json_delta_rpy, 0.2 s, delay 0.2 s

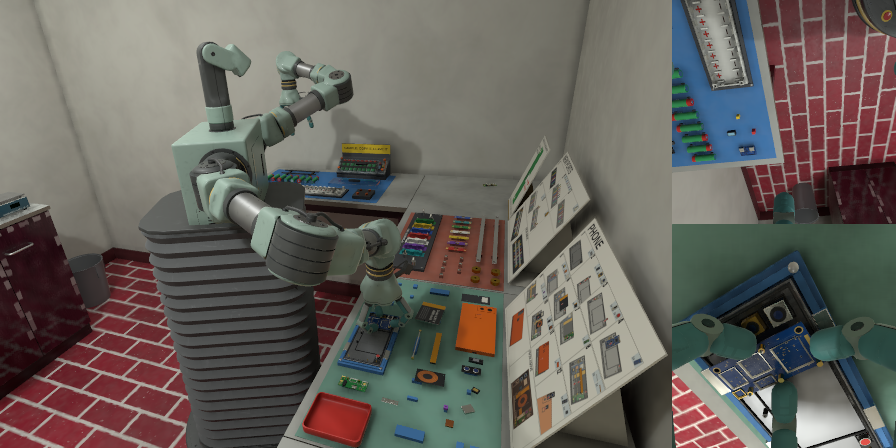R 389 -290 822, 4 9 -100, 12 -99 -8, 38, tips 0 -28 132, 23 13 132, -23 14 132. L 165 588 1122, 0 0 -100, 0 -100 0, 142, tips 0 82 147, 71 -41 147, -71 -41 147. Base. Camera 281 -1075 1450, 2 91 -42, 100 -4 -6

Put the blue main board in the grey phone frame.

{"right": {"grip": 0.25, "index": {"index_x": 0.9, "index_y": -0.5, "index_z": 0.3}, "middle": {"middle_x": -1.6, "middle_y": 0.6, "middle_z": 1.1}}}
